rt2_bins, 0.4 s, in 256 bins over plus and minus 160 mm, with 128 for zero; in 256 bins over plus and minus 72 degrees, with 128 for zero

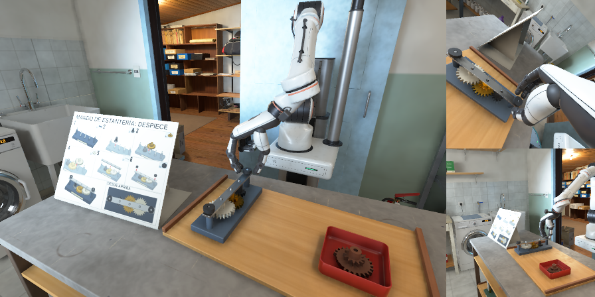R 494 -49 964, 0 1 -100, 9 -100 -1, 37, tips 21 38 176, 34 95 178, 9 96 178, -14 57 93, -30 55 84. Base. Camera 1104 210 1306, -80 -46 -38, -49 87 -2

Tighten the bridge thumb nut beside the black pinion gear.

0 128 127 127 128 128 127 216 128 135 129 128 119 128 128 119 128 128 128 128 128 128 128 128 128 128
